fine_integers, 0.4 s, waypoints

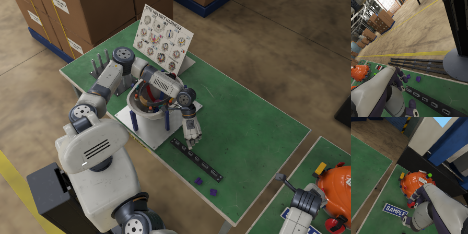R 599 -400 1092, -1 0 -100, 100 9 -1, 18, tips 15 24 124, 15 71 125, 6 44 74, -10 40 66, -21 39 59. L 445 79 946, 9 -4 -100, 42 91 0, 28, tips 16 -17 107, 16 -77 108, 6 -44 74, -10 -40 66, -22 -39 59. Base. Camera 44 -451 2113, 29 48 -83, 85 -53 0
59895,-40048,109250,-21189,-23170,109,1833,1496,2376,12406,1484,7059,12525,647,4359,7384,-1004,4024,6583,-2113,3946,5941,44479,7876,94570,6495,29771,-314,2849,1598,-1695,10694,1620,-7714,10751,610,-4374,7414,-973,-3991,6612,-2165,-3917,5936,0,0,0

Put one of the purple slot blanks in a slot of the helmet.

59848,-40034,109257,-21183,-23169,92,1787,1533,2374,12404,1464,7037,12522,639,4327,7370,-1015,4024,6541,-2150,3939,5873,42504,-1939,88087,13198,27258,-870,2878,1587,-1628,10715,1540,-7730,10804,611,-4375,7425,-974,-3991,6619,-2148,-3918,5946,3,-2,-2
